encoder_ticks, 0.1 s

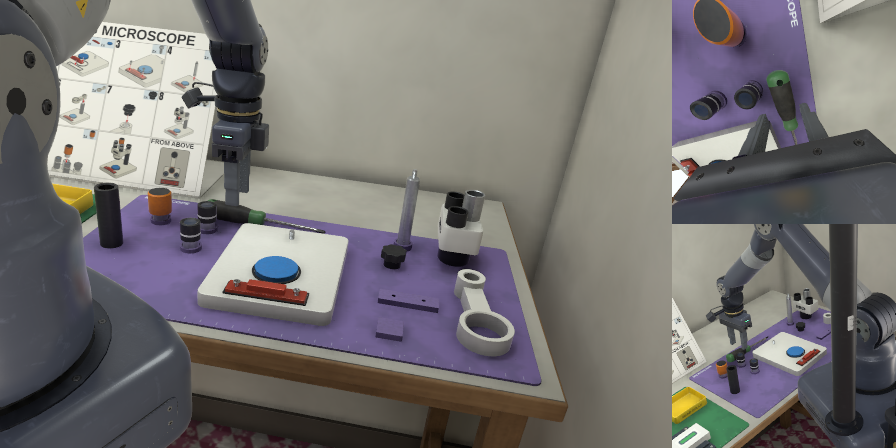R joints -24 60 73 0 47 -92, 545 212 839, 0 0 -100, 90 44 0, 46. Torso joints 547. Base. Camera -58 -331 1177, 78 46 -43, 54 -84 9
1780,2727,2874,2047,2587,999,46,547,0,0,2048

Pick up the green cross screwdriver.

1781,2726,2876,2047,2586,998,46,547,0,0,2048
